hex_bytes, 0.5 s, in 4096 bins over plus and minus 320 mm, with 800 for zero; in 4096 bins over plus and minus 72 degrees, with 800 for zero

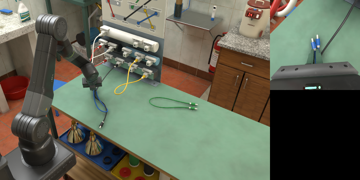R -242 959 1276, -5 86 50, 99 -1 13, 5. Base. Camera 979, 1 60 80, 100 -2 0

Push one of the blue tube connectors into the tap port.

7ED74C7DE800800800FFF800800800
